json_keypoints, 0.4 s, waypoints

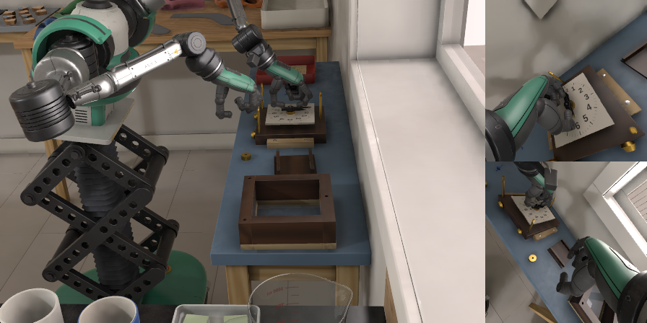R 422 -236 994, 1 0 -100, 91 42 1, 20, tips 16 23 106, 17 71 108, 6 44 74, -10 40 66, -21 39 60. L 535 -1 910, 1 0 -100, -100 0 -1, 17, tips 17 -25 106, 17 -70 106, 6 -43 74, -10 -40 66, -21 -39 59. Base. Camera 562 -1502 1552, -10 88 -47, 99 8 -7
{"right": {"points": [421.0, -236.1, 1113.7, 403.7, -244.3, 993.6, 439.7, -227.8, 993.8], "thumb": [16.4, 22.7, 106.5], "index": [16.7, 71.1, 107.7], "middle": [6.2, 43.6, 74.4], "ring": [-9.6, 40.2, 66.0], "little": [-21.3, 39.0, 59.9]}, "left": {"points": [534.0, -1.0, 1030.3, 517.1, -0.6, 910.1, 553.8, -0.5, 910.5], "thumb": [16.6, -24.7, 105.6], "index": [17.1, -69.5, 106.4], "middle": [6.2, -43.2, 73.8], "ring": [-9.8, -40.3, 65.9], "little": [-21.1, -39.3, 59.4]}, "base": [0.0, 0.0, 0.000]}

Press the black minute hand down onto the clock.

{"right": {"points": [422.6, -236.2, 1113.2, 405.0, -244.5, 993.2, 441.3, -227.8, 993.3], "thumb": [16.3, 22.7, 106.5], "index": [16.4, 71.7, 108.1], "middle": [6.7, 43.7, 73.8], "ring": [-10.4, 40.0, 66.5], "little": [-20.3, 39.0, 59.7]}, "left": {"points": [535.2, -0.7, 1014.6, 517.4, 0.1, 894.6, 554.1, 0.1, 894.7], "thumb": [17.1, -26.1, 106.3], "index": [17.0, -69.9, 107.7], "middle": [6.2, -43.2, 73.5], "little": [-21.7, -39.4, 58.8]}, "base": [0.1, 0.0, 0.000]}
